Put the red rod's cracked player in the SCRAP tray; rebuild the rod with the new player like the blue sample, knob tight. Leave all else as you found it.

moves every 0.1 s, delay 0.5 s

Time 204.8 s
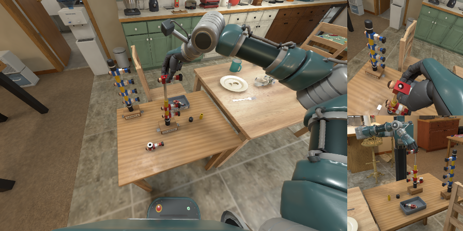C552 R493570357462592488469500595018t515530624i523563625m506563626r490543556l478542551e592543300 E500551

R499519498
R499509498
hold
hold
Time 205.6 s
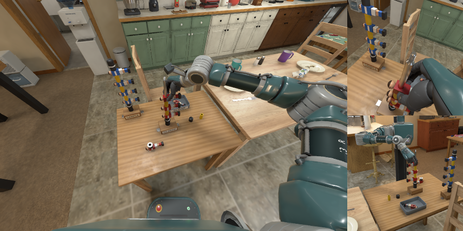C552 R493594357462592488469500595018t515530624i523563625m506563625r490543556l478542551e593553300 E500551

Rt500498500i500502500m500502500
R500498499500499500500t500498500i500502500m500502500
R505489501500499500500t500495500i500506500m500508500r500499501l500499501
R512478504500501500500t500490499i500512500m500513499r500500503
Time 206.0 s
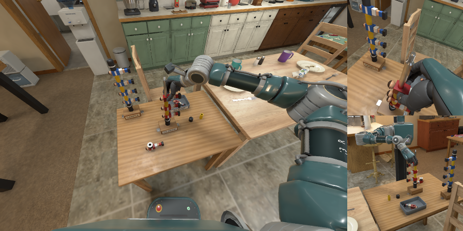C552 R493594357462592487468500595020t515529625i523564625m506563626r490543556l478542551e593553300 E500551

R519471506t500490500r500499504l501498505
R524472507r500497505l501499504e513490489
R531487510500498501500m500502500r500498506e516498486
R537504512500497502500l501498503e519506483
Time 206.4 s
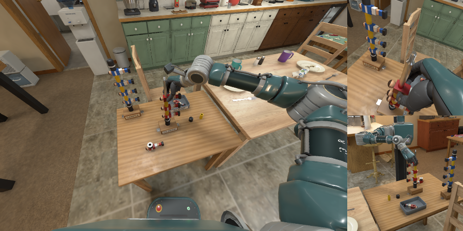C552 R494594357463592487468501595024t515527625i523566625m506565626r490543556l478542551e593553300 E500551

R542521513499497502500r500500504l501499503
R543528513500498502500
R540536512
R536540512500501501500l500500501
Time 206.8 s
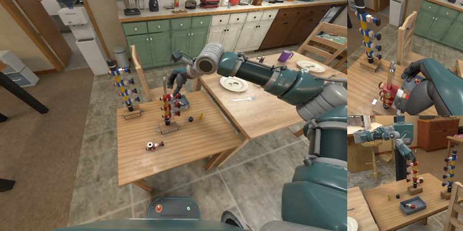C552 R502584360463592487469500595046t515516624i523578625m506578625r490541561l479540555e598550296 E500551

R533543511l500500501
R532544510500502501500
R533544510500503501500
R532545510e502517495
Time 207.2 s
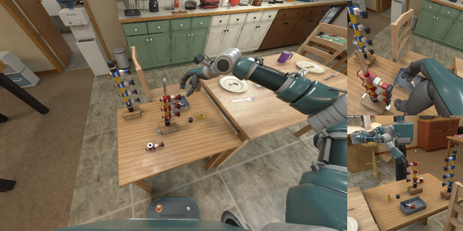C552 R520594365461591485465500594047t515516625i523578625m506578625r490540566l479539558e605558288 E500551

R532544511500502501500
R533543511500502501500
R533542512500502502500
R531541512
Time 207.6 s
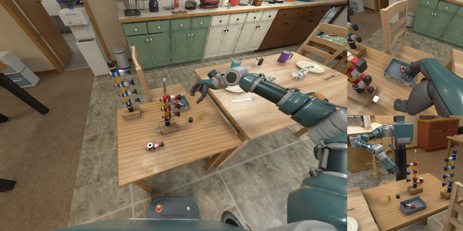C552 R532609370459590486467500594047t515516625i523578625m506578625r490540566l479539559e607564285 E500551

R525534510500500501500
R519525507500500501500
R510513503
R503504500
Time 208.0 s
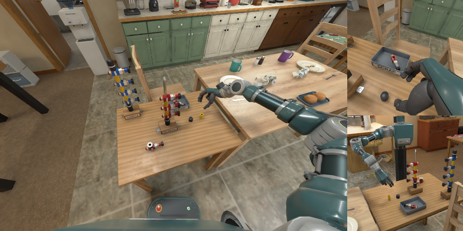C552 R548629375457589486470500595047t515516625i523578625m506578625r490540566l479539559e606573283 E500551

hold
hold
hold
hold
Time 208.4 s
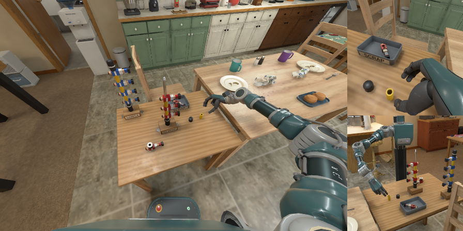C552 R558642379455588486470500595047t515516625i523578625m506578625r490540566l479539559e603580285 E500551

R499498500
hold
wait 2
R493507496t500505500i500495500m500495500
R487516494
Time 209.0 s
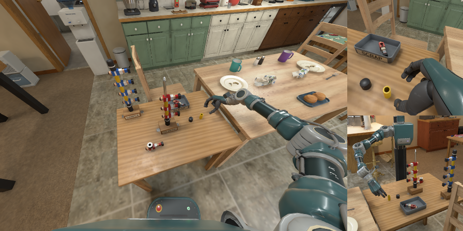C552 R559642379455588486470500596047t515516625i523578625m506578625r490540566l479539559e603580285 E500551

R483524492t500505500e495508500
R482525491t500505500i500496500m500495500
R483521492t500505500i500496500
R487516494i500496500m500495500
R493509497t500505500i500496500m500495500
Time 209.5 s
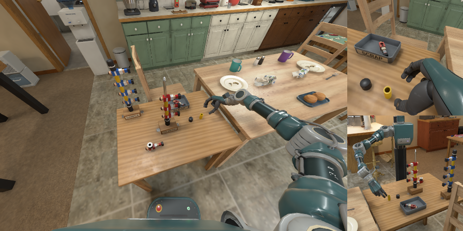C552 R556645379455588486470500595040t515519625i523574625m506574625r490540566l479539559e602581285 E500551

Rt500505500i500496500
Rt500505500i500496500m500495500
Rt500505500i500496500m500495500
R499499499t500505500i500496500m500495500
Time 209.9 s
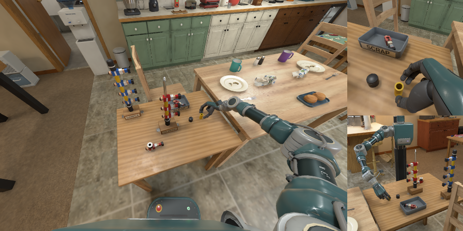C552 R550654376455588486470500595030t515524625i523570625m506569625r490540566l479539559e600585285 E500551

Rt500505500i500496500m500495500
Rt500505500i500496500m500495500
Rt500503499i500499500m500499500
Rt500507497i500498499m500499498r500500498l500501499
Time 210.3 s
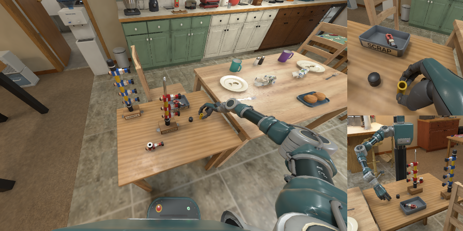C552 R550655376455588486470500595021t515529625i523565625m506564625r490540566l479539559e600585285 E500551

Rr500500497l500500498
Rt500508498i499496499m500496499l501500497
Rr500500497l501500497
R499492499
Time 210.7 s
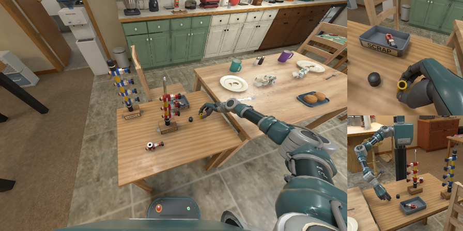C552 R550655376455588486470500595015t515532625i524562626m506560626r490540566l479539559e600585285 E500551

R498479498r500500497l500501498
R495464498
R491456496500501499500
R484451493i500496499r499501499l500501499e512472498
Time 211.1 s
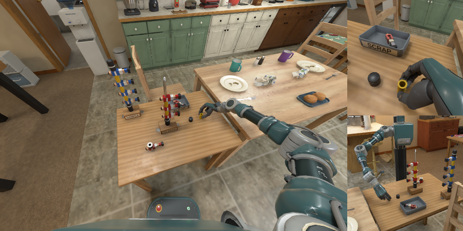C552 R550655376455588486470500595014t515533624i524563625m506560625r490540563l479539556e600585285 E500551

R477450490500502500500e511471498
R473450489500502500500
R471451489500502500500
R470450489
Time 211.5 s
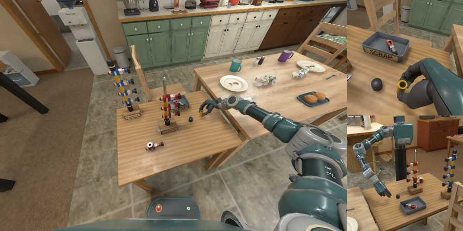C552 R548643375455588486471500596014t515533625i523563625m506560626r491540560l479540554e604579284 E500551

R470451489499501500500
R471450489e499478505
R471450490
R471449491
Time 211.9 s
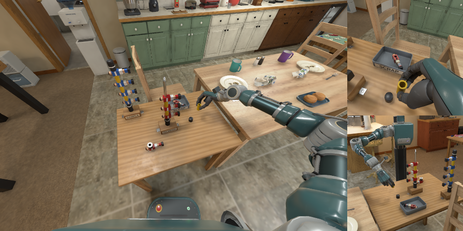C552 R538623372455589488473499596014t515533625i524562625m507560626r490541559l478541554e608567284 E500551

R471450491500499500500
R472449491500498500500
R473449492500497500500e489479512
R473449492500496500500e486475513
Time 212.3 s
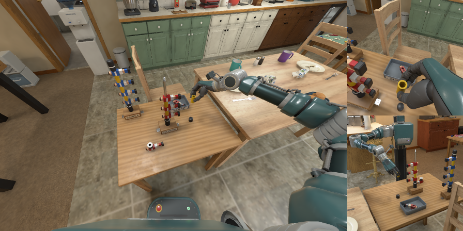C552 R528605368455589488475500597014t515533625i524562625m507560626r490541559l478541554e608561285 E500551

R472449493500496500500t502507498m500496498r500501499
R470451491500497500500
R467453489
R466462487
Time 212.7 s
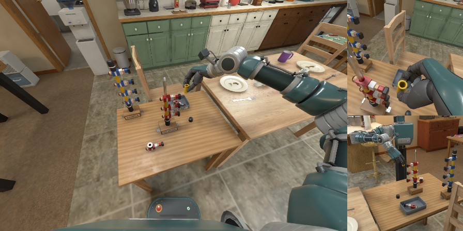C552 R515582364455588487472500596014t515533625i524562625m507560626r490541559l478541554e604551290 E500551

R466472486500501500500
R473488488500502500500
R483504492
R493512496
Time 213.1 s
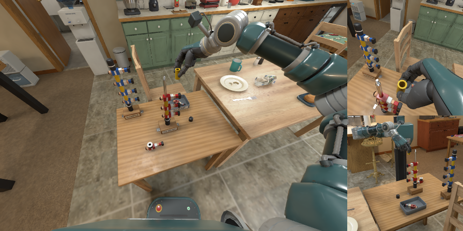C552 R503560361455588485469500595014t516532625i524562625m507560625r490542559l479541553e596540296 E500551

R498508498
hold
Rt499507498
hold
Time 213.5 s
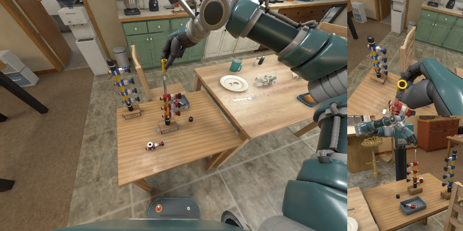C552 R492554356455588486470500595014t516532625i524562625m507560625r490542559l479541553e591535299 E500551

hold
hold
R498501499
Re500497500
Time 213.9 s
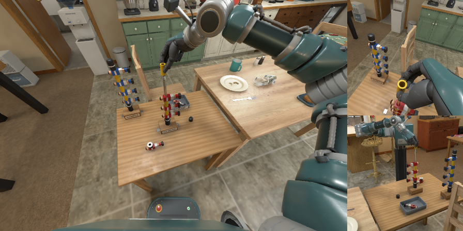C552 R492556356455588486470500595014t516532625i524562625m507560625r490542559l479541553e591536299 E500551

hold
R499499498
hold
hold
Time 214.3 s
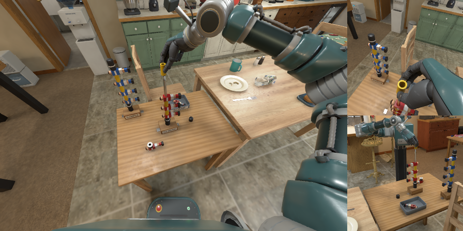C552 R492557356455588486470500595014t516532625i524562625m507560625r490542559l479541553e591536299 E500551

R501501498501500499500
R502503498502500499500
R502504498
R500505498
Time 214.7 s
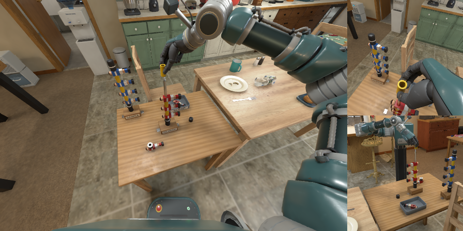C552 R492558356455588486470500595014t516532625i524562625m507560625r490542559l479541553e591536299 E500551

R499506499
R499506499
R499505499
R499505499
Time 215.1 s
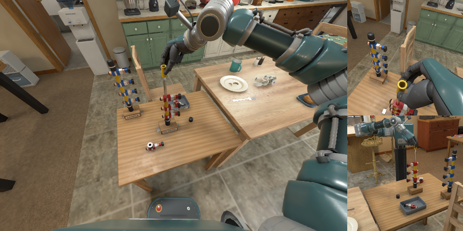C552 R493559356456589488470498595014t516532625i524562625m507560625r490542559l479541553e592537299 E500551

hold
hold
hold
R499506498
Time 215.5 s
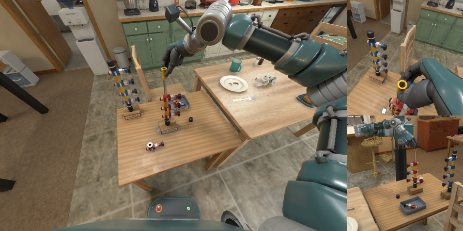C552 R493561356456589488470498595014t516532625i524562625m507560625r490542559l479541553e593538298 E500551

R499513498
R499525498
R499534499
R499541499
R499540498e504516499
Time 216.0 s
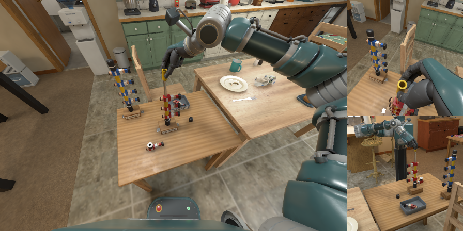C552 R493562356456589488470498595014t516532625i524562625m507560625r490542559l479541553e593539298 E500551

R499532498
R499521498
R499511498
hold
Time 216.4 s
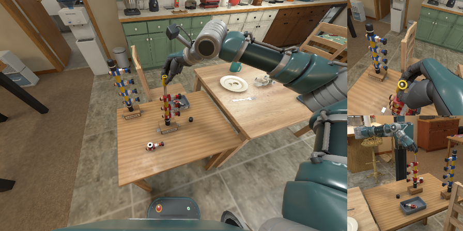C552 R493573356456589488470498595013t515533624i524562626m507560625r490542559l479541553e594545299 E500551

hold
hold
Rt501505499m499497499
R499499499500499500500t500502500i500499500m500499500
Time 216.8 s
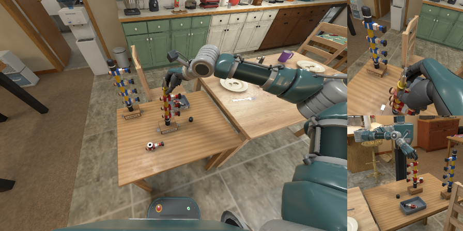C552 R493585356456589488470498595013t515533624i524563626m507560625r490542559l479541553e595549298 E500551

Rt500499500i500501500m500501500
R499499499500501500500t500499500i500501500m501502500
R499499499500500500500t500498500i500502500m500502500
R500497499t500497500i500502500m500503500
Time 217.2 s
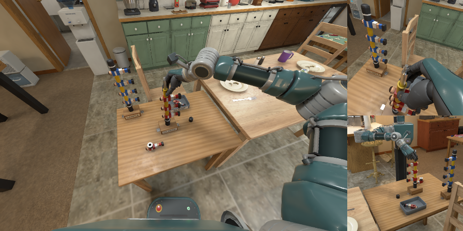C552 R493586356456589488470498595013t516533624i524563626m507560625r490542559l479541553e595549298 E500551

R506490501t500494500i500505500m500506500r500500501l500500501
R512481503500501499500t500489500i500510500m500511500r500500502
R517475503500502499500t500486500i499514500m500515500l500500503
R518474500500502500500i499510500r500500502l500500503
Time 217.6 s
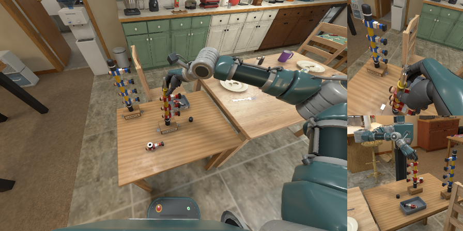C552 R493585356456589488470498595016t516532625i524564626m507562625r490542559l479541553e595549298 E500551

R519486492501504500500r500500502l501498503
R517502481501507499500r500500502l501498503e518497482
R517518470500510498500r500500502l501499503e521500478
R515528463499512498500r500500502
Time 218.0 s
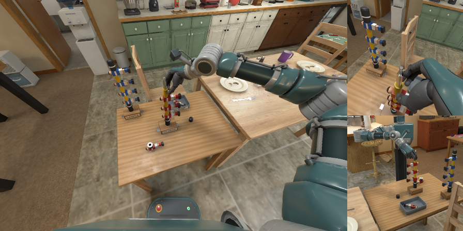C552 R496580357456589488470499595032t515524625i524572626m507570626r490541560l478541554e597546296 E500551

R509536462500509498500r500500502
R500540465500505498500
R490544472499500498500r500499501
R482545478499496499500r500499501
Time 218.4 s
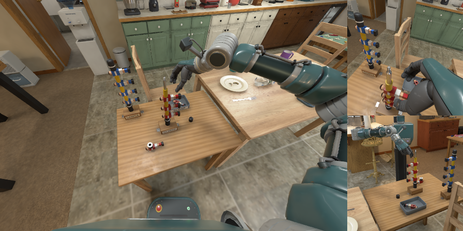C552 R504577353456589492478498597049t515515625i523579626m507579626r490541563l479539558e604545289 E500551

R477546481500493499500e489521512
R475546483500492499500
R474545484500493499500
R473545485500494499500
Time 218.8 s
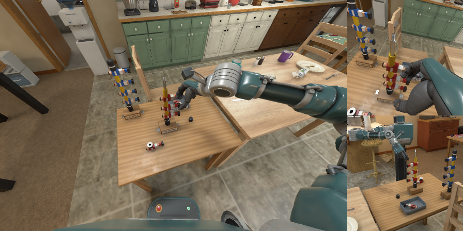C552 R507592339457590496489499599049t515515625i523579626m507579626r490541565l479539560e608551285 E500551

R472544486500495499500
R471544487500496499500e475530515
R470543489501498498500e472530515
R470541491501498498500e471530513
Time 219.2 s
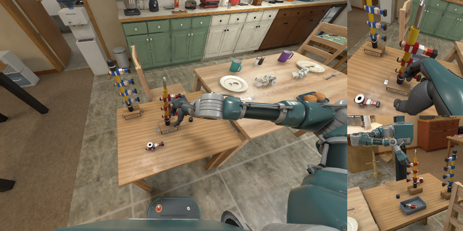C552 R498612331459591492479500598049t515515625i523579626m507579626r490540566l479539560e603562291 E500551

R474533492e476527508
R481524494e482519505
R490513497e490511502
hold
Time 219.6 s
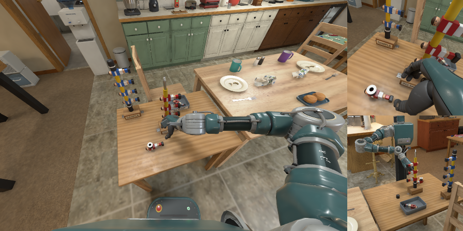C552 R488628326461591489473500596049t515515625i523579626m507579626r490540566l479539560e595571296 E500551

hold
R500499499
hold
hold
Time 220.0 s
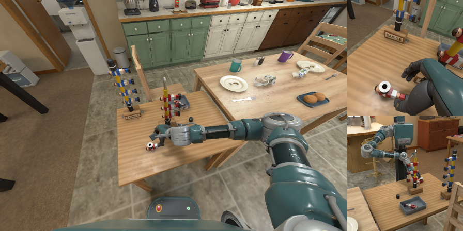C552 R478643323463592489471500596049t515515625i523579626m507579626r490540566l479539560e584583300 E500551

R495498498501496497500t500499500
R491495497502491494500
R487493496503487492500
R487493495503484492500
R488493495504483492500
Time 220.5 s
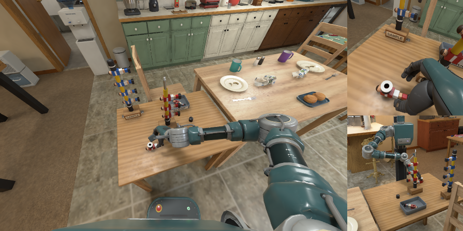C552 R478644323463592489471500596049t515515625i523579626m507579626r490540566l479539560e584583300 E500551

R489494496505482492500
R490495495505482493500e486477512
R491496496504481494500e489478510
R493497496504481495500e491479508
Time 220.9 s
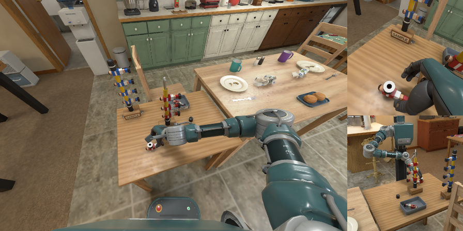C552 R474642322472595487459500591050t515514625i523579626m507579626r490540566l479539560e579577305 E500551

R494498497505481496500e491480507
R496498497505482496500e492479506
R496498497505482496500e490478506
R497499498505481497500
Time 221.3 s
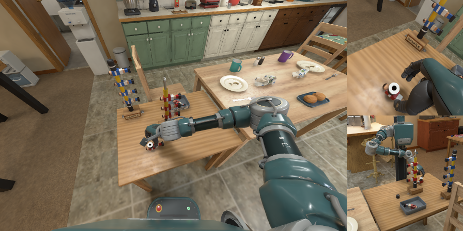C552 R471640320486598488437500578050t515514625i523579626m507579626r490540566l479539560e573569310 E500551

R498500498506482497500
R499499498505485498500
R498499498503489499500
R498500499502494499500
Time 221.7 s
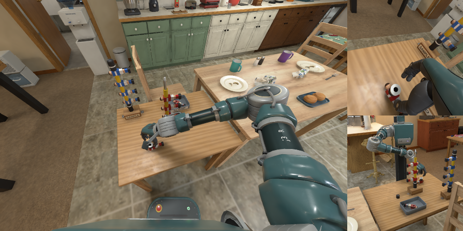C552 R469639320495600493418500558050t515514625i523579626m507579626r490540566l479539560e569561313 E500551

hold
R500500499500500500500
hold
hold
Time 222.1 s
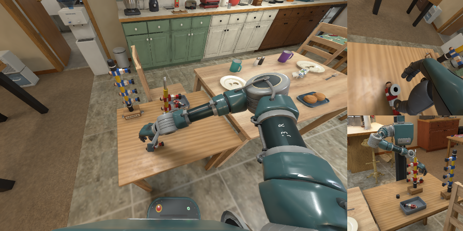C552 R469639319500600499407500537050t515514625i523579626m507579626r490540566l479539560e566554314 E500551

R497508500
R495516501
R495521501
R496520500500499500500
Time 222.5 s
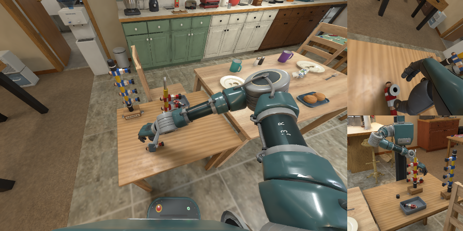C552 R469639320500600500406500534050t515514625i523579626m507579626r490540566l479539560e566554314 E500551

R497517499
R498514499500500500500
R499508499
hold
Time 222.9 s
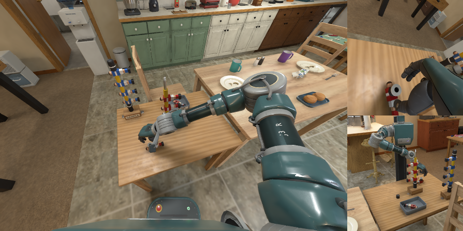C552 R468643320500600500406500534050t515514625i523579626m507579626r490540566l479539560e564558315 E500551

hold
hold
Rt500505500i500495500m499495500
hold
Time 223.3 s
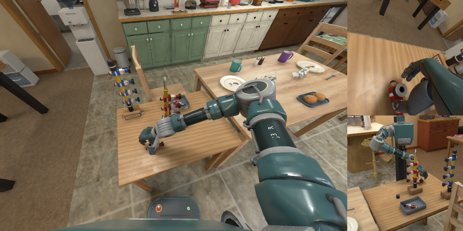C552 R467649320500600500406500533050t515514625i523579626m507579626r490540566l479539560e563562314 E500551

Rt500505500i500494500m500495500
Rt500505500i500493500m500495500
Rt500505500i500493500m500495500
Ri500493500m500495500
Rt499505500i500493500m500495500
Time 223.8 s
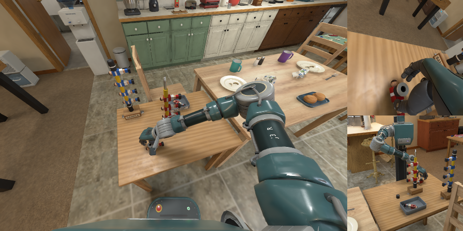C552 R467650320500600500406500533046t515516625i523577626m506577626r490540566l479539560e563563314 E500551

Rt499505500i500493500m500495500
Rt500505500i500493500m500494500
Rt500506500i500493500m500494500
Rt500501500i500498499m500494500
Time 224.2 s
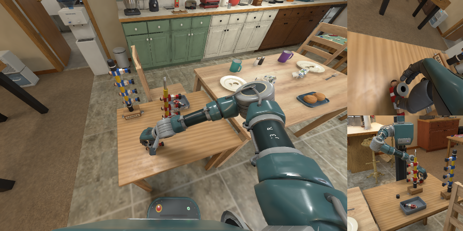C552 R467650320500600500406500533031t516523625i523568626m506570626r490540566l479539560e563563314 E500551

Rm500494500
R500501499t501507498i499494498m500498499l500500499
Rt501509498r500500498l500500498
Rr500500497l500500497
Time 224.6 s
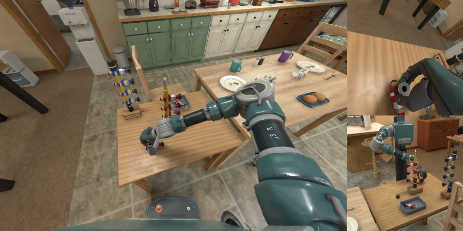C552 R467650320500600500406500533021t515526625i524562627m506563626r490540566l479539560e563563314 E500551

hold
Rr500500497l500500498
hold
Rr500501498l500501498
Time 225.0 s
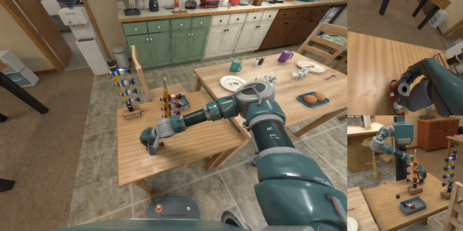C552 R467650320500600500406500533020t515526625i524560626m506562626r490540565l479539559e563563314 E500551

hold
hold
hold
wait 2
R499500497
